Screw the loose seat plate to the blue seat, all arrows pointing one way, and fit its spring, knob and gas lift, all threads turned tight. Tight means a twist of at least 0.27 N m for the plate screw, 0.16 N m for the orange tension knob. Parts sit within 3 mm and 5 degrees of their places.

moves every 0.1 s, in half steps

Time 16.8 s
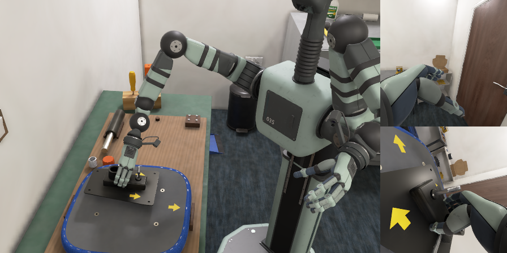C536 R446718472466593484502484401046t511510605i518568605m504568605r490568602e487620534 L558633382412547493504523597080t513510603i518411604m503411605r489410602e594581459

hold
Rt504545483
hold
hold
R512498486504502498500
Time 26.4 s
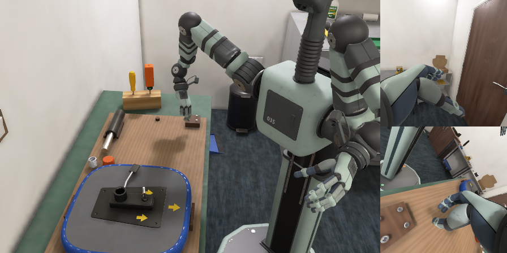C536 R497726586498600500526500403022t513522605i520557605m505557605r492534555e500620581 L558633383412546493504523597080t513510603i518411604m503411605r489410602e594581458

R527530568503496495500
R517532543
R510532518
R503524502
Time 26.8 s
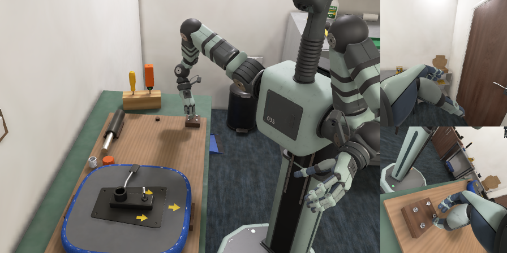C536 R501733597500600501528501404022t513522605i520557605m505557605r492534555e501629588 L558633383412546493504523597080t513510603i518411604m503411605r489410602e594581458

R501512498
hold
hold
hold
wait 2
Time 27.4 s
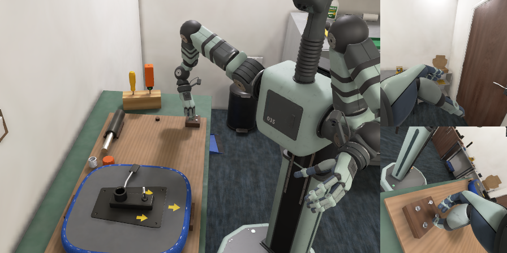C536 R501734596500600501528501404022t513522605i520557605m505557605r492534555e501630588 L558633383412546493504523597080t513510603i518411604m503411605r489410602e594582458

R502498497
hold
hold
hold
R501500498
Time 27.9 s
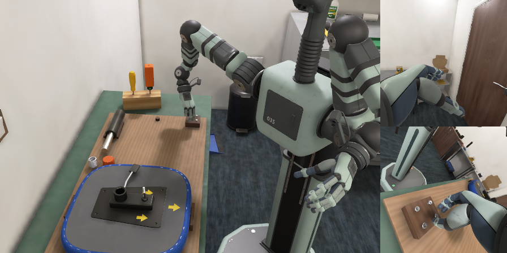C536 R501734596500600501528501404022t513522605i520557605m505557605r492534555e501630588 L558633383412547493504523597080t513510603i518411604m503411605r489410602e594582458

R498502496
R496502492
R496504492
R501506496
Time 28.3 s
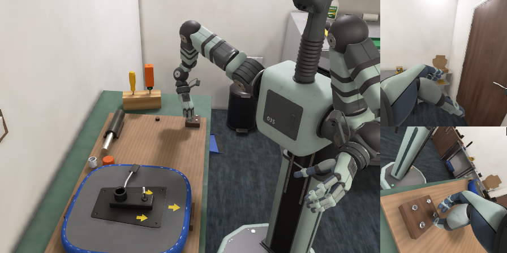C536 R499735595500600501528501404022t513522605i520557605m505557605r492534555e501630588 L558633382412547493504523597080t513510603i518411604m503411605r489410602e594582458

R503510499
R503510499
R503510499
R503508499
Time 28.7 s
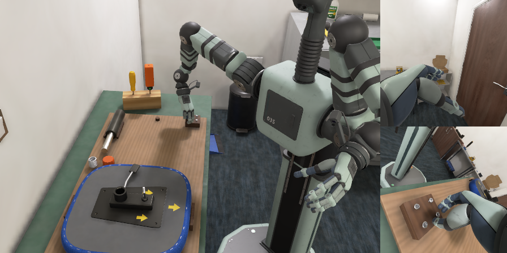C536 R500737595500600501528501404022t512522605i520557605m505557605r492534555e500632589 L558633383412546493504523597080t513510603i518411604m503411605r489410602e594582458

R501506498
R501498498
hold
hold
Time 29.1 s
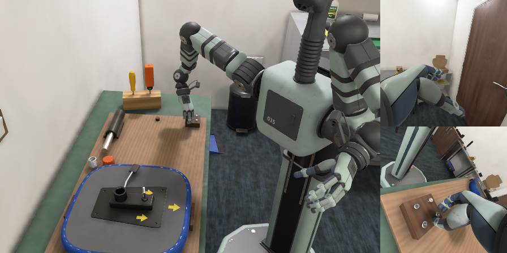C536 R499737595500600501528501404022t513522605i520557605m505557605r492534555e500632588 L558633383412547493504523597080t513510603i518411604m503411605r489410602e594582458

hold
Rt500499500
hold
R503498502
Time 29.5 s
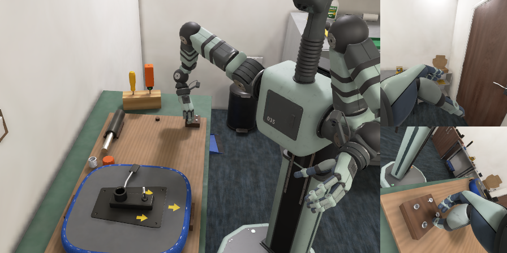C536 R499737595500600501528501404022t513522605i520557605m505557605r492534555e500632588 L558633382412547493504523597080t513510603i518411604m503411605r489410602e594582458

R506498506501500503500
R506498506
hold
hold
Rt500502500i500498500m500498500
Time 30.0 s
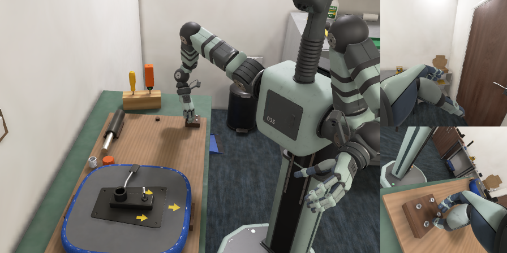C536 R500737596499600501528502404022t513522605i520557605m505557605r492534555e501632589 L558633383412546493504523597080t513510603i518411604m503411605r489410602e594582458

Rt500506500i500495500m500495500
Rm500495500
Rt500505500i500495500m500495500
Rt500505500i500495500m500495500
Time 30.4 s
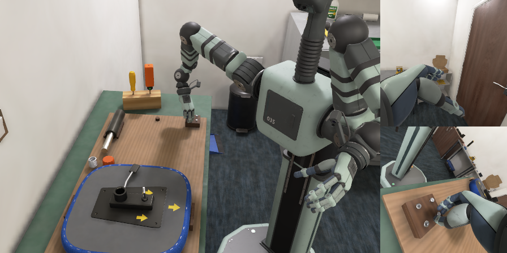C536 R500737596499600501528502404011t513528605i520551605m505551605r492534555e501632589 L558633383412546493504523597080t513510603i518411604m503411605r489410602e594582458

Rt500505500i500495500m500495500
Rt500505500i500495500m500495500
Rt500501500i500494500m500495500
Rt500503499i500498499m500499499
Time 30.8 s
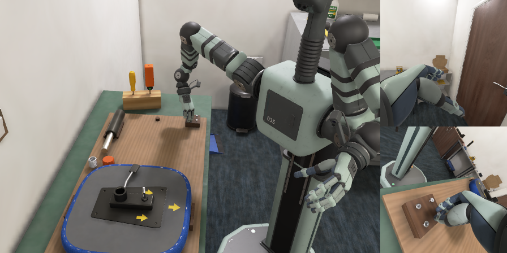C536 R500737596499600501528502404004t513529605i520547606m505546606r492534555e501632589 L558633382412546493504523597080t513510603i518411604m503411605r489410602e594581458

Rt500508497i499497498m500498498
Rt501509497r500500498
R503496499
R503492499r500500498
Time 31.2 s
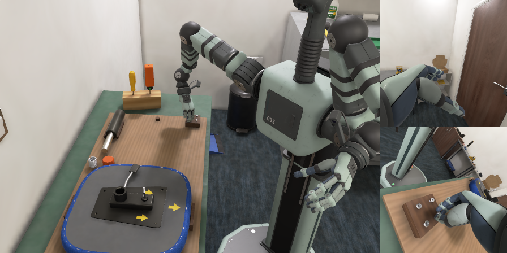C536 R500737596499600502528502404003t513531604i520547605m505547605r492534553e501632589 L558633383412547493504523597080t513510603i518411604m503411605r489410602e594582458

R503492499t501506498m500497499r500500498
hold
Rr500500498
hold
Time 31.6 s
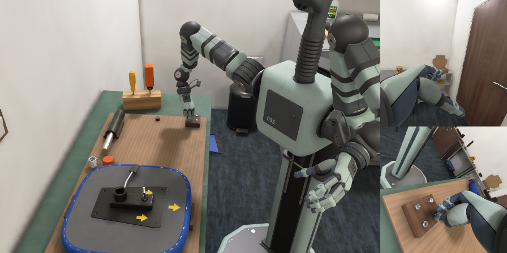C536 R500736596499600502528502404003t513531604i520548605m505547605r492534551e501631588 L558633382412547493504523597080t513510603i518411604m503411605r489410602e594582458

hold
R501494498r500501499
R503490499
R503488499
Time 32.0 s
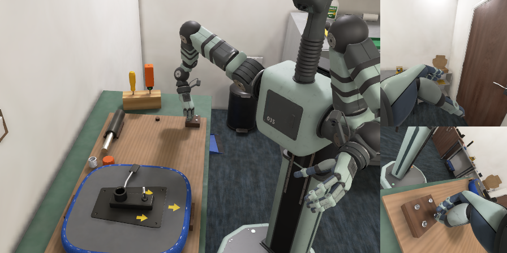C536 R500735596499600501528502404003t513531604i520548605m505547605r492535550e501630588 L558633383412547493504523597080t513510603i518411604m503411605r489410602e594581458

R503488499
R503484499
R503478499
R501462498
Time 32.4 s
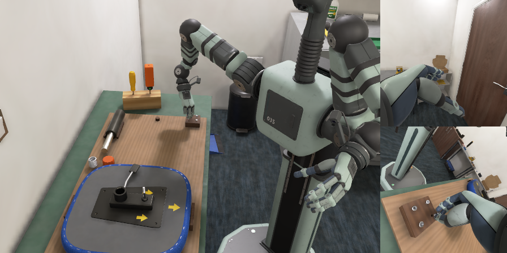C536 R500732596499600502527502404003t513531604i520548605m505547605r492535550e500628587 L558633383412546493504523597080t513510603i518411604m503411605r489410602e594582458

R498448492
R484444466500506500500
R469450434498512499500
R459460413498514499500
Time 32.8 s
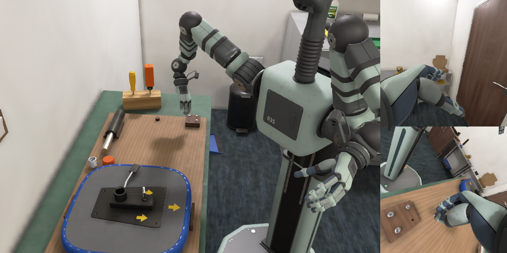C536 R495721586499600501522501403003t513531604i520548605m505547605r492535550e500619580 L558633383412546493504523597080t513510603i518411604m503411605r489410602e594581458

R454466405500516500500
R454470403499516502500
R454470405499516502500e508458459
R454470405499516502500e510462463
